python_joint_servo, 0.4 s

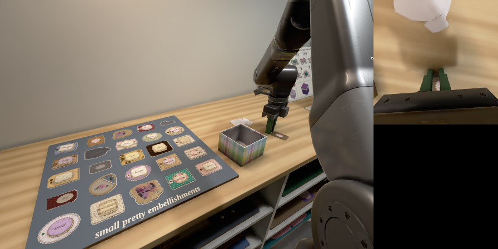R joints 36 56 74 0 50 -50, 482 -391 12, 0 0 -100, 23 -97 0, 14. Torso joints 461. Base. Camera 84 215 403, 77 -41 -49, -48 -88 -1
arm.servo_j([0.635, 0.969, 1.299, 0.002, 0.872, -0.871])
arm.gripper.move(0.014)
torso.move(0.461)
base.move(0.000, 0.000, 0.000)

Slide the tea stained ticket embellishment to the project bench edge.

arm.servo_j([0.674, 0.952, 1.341, 0.002, 0.848, -0.745])
